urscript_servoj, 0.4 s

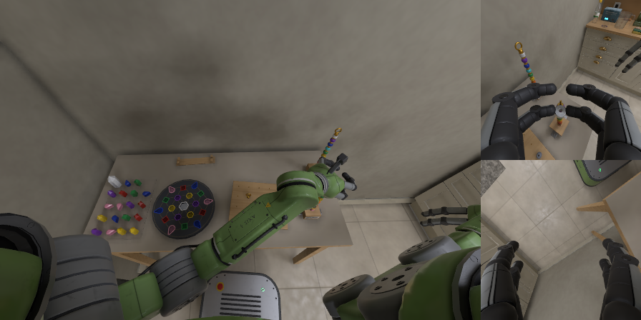R joints 63 4 80 23 128 137 6, 300 -634 219, 0 0 -100, 51 86 0, 126, tips 18 -74 147, 18 74 147, -18 74 147, -18 -74 147. L joints -55 -29 83 62 16 -69 111, 420 -276 318, 51 -68 -53, -80 -61 0, 12, tips 18 14 131, 18 -14 130, -18 -15 131, -18 15 130. Torso joints 777. Base. Camera 105 0 814, 58 4 -81, 6 -100 0
servoj([1.1030, 0.0783, 1.4002, 0.3930, 2.2421, 2.3828, 0.1084]) # right
rq_move(0) # right
set_thumb([0.018, -0.074, 0.147]) # right
set_index([0.018, 0.074, 0.147]) # right
set_middle([-0.018, 0.074, 0.147]) # right
set_ring([-0.018, -0.074, 0.147]) # right
servoj([-0.9631, -0.4980, 1.4449, 1.0895, 0.2859, -1.1964, 1.9456]) # left
rq_move(231) # left
set_thumb([0.018, 0.014, 0.131]) # left
set_index([0.018, -0.014, 0.130]) # left
set_middle([-0.018, -0.015, 0.131]) # left
set_ring([-0.018, 0.015, 0.130]) # left
set_torso([0.777])
set_base([0.000, 0.000, 0.0000])

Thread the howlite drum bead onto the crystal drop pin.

servoj([1.1036, 0.0794, 1.3994, 0.3922, 2.2425, 2.3830, 0.1077]) # right
servoj([-0.9632, -0.4898, 1.4349, 1.0803, 0.2817, -1.1866, 1.9432]) # left
set_thumb([0.018, 0.014, 0.130]) # left
set_index([0.018, -0.014, 0.131]) # left
set_middle([-0.018, -0.010, 0.129]) # left
set_ring([-0.018, 0.009, 0.128]) # left
set_base([0.000, 0.000, -0.0001])
